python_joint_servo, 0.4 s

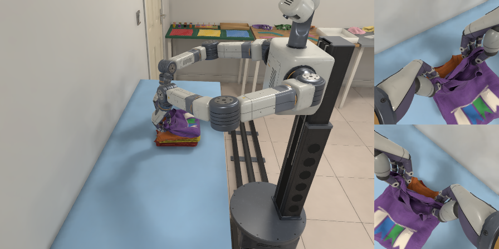R joints 79 34 -84 81 86 -68 42, 596 -106 116, -45 22 -87, 89 19 -41, 5, tips 16 39 123, 21 58 124, 4 60 125, -13 55 121, -27 57 110. L joints 87 25 -97 81 88 -61 59, 591 19 115, -42 -27 -86, -91 11 41, 1, tips 16 -42 122, 21 -57 125, 4 -58 125, -13 -54 122, -27 -56 109. Torso joints 673. Base. Camera 527 1089 816, -2 -84 -55, -100 2 1
right.servo_j([1.376, 0.601, -1.473, 1.414, 1.495, -1.191, 0.741])
right.gripper.move(0.005)
right.move_thumb(0.016, 0.039, 0.123)
right.move_index(0.021, 0.058, 0.124)
right.move_middle(0.004, 0.060, 0.125)
right.move_ring(-0.013, 0.055, 0.121)
right.move_little(-0.027, 0.057, 0.110)
left.servo_j([1.515, 0.432, -1.699, 1.409, 1.528, -1.056, 1.033])
left.gripper.move(0.001)
left.move_thumb(0.016, -0.042, 0.122)
left.move_index(0.021, -0.057, 0.125)
left.move_middle(0.004, -0.058, 0.125)
left.move_ring(-0.013, -0.054, 0.122)
left.move_little(-0.027, -0.056, 0.109)
torso.move(0.673)
base.move(0.000, 0.000, 0.000)

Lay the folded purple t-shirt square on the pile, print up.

right.servo_j([1.369, 0.589, -1.473, 1.388, 1.501, -1.193, 0.727])
right.gripper.move(0.000)
right.move_thumb(0.016, 0.043, 0.122)
right.move_index(0.021, 0.057, 0.124)
right.move_middle(0.004, 0.059, 0.125)
left.servo_j([1.505, 0.426, -1.699, 1.392, 1.528, -1.054, 1.028])
left.gripper.move(0.000)
left.move_thumb(0.017, -0.055, 0.117)
left.move_index(0.020, -0.050, 0.122)
left.move_middle(0.004, -0.053, 0.123)
left.move_ring(-0.012, -0.054, 0.122)
left.move_little(-0.027, -0.055, 0.109)
